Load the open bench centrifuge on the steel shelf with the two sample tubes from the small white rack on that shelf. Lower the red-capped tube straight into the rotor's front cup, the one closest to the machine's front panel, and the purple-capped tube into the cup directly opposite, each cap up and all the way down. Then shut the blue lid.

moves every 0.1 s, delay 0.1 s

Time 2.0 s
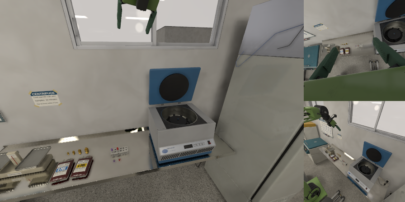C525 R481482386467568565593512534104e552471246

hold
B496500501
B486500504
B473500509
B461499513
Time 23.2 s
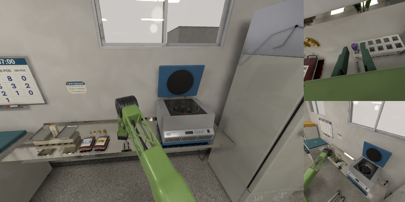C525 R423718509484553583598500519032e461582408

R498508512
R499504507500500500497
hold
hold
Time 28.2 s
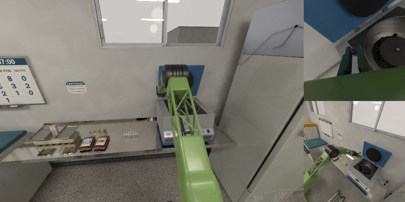C525 R544623553531553579593500464015e530533401

R552502517500506499500
R552507517501505499500
R550512517501504500500
R547521516500503500500
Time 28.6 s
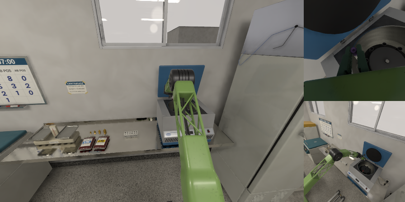C525 R567626560537553576590500456015e541540407

R542529514500503500500
R535533512
R530533510
R521527507
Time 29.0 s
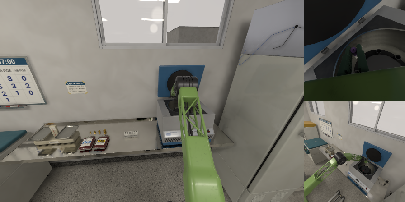C525 R585638566540553575588500453015e551552414

R512518505
R505507502
hold
hold
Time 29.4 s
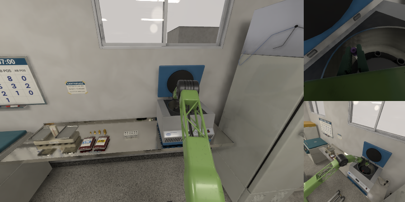C525 R590645568540553575588500453015e555559418

hold
R499507500
R499513499
R500516500
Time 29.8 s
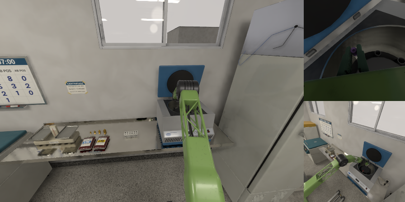C525 R589647568540553575588500453015e555559418

R500516500
R500517500
R500517500
R500515500
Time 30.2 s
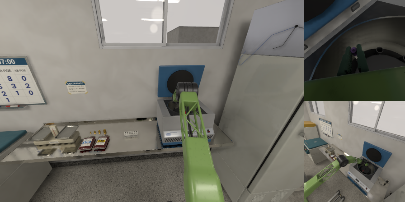C525 R589654568540553575588500453015e555563420

R500513500
R500512499
R500510499
R500505500
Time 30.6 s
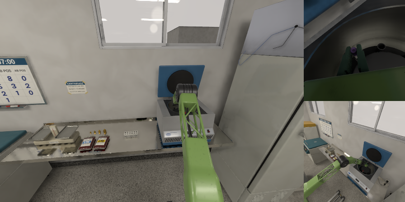C525 R589660567540553575588500453015e555566422

hold
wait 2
R500501500500500500515
hold
hold
